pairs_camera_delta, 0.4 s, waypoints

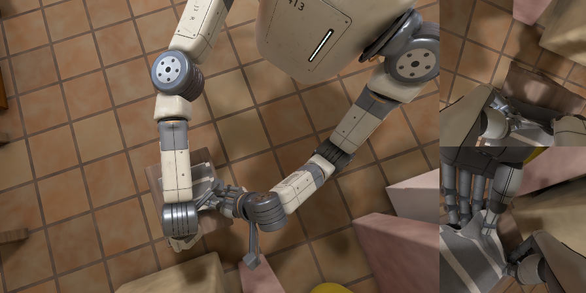R -112 191 617, -52 -6 85, 47 81 35, 0, tips 15 42 125, 22 53 126, 2 47 126, -13 47 121, -28 49 110. L -26 153 622, -86 -5 51, -48 -25 -84, 0, tips 15 -40 125, 21 -51 126, 4 -48 126, -12 -47 121, -27 -49 110. Camera 977, -1 -16 -99

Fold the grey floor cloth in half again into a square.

R: position x=-6 y=-20 z=-20 thumb thumb_x=+4 thumb_y=+32 thumb_z=-16 index index_x=-3 index_y=-21 index_z=-9 middle middle_x=+2 middle_y=-9 middle_z=-5 ring ring_x=+0 ring_y=+0 ring_z=+0 little little_x=+0 little_y=+0 little_z=+0 | L: position x=-6 y=-19 z=-20 rotation rx=-6.5 ry=+0.3 rz=+1.8 thumb thumb_x=+4 thumb_y=-33 thumb_z=-16 index index_x=-3 index_y=+20 index_z=-9 middle middle_x=+1 middle_y=+10 middle_z=-6 ring ring_x=+0 ring_y=-1 ring_z=+0 little little_x=+0 little_y=+0 little_z=+0
